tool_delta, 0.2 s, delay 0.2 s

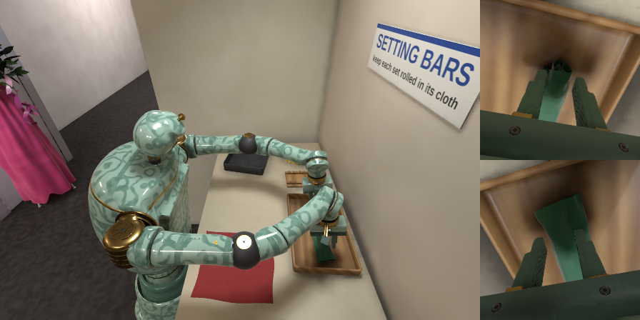R 262 726 511, 13 99 0, -98 13 12, 35. L 283 729 715, 13 99 -1, 99 -13 -10, 32. Base. Camera 786, -3 57 82, 100 5 0

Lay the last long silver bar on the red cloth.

R500512478 L499487478 B500500500
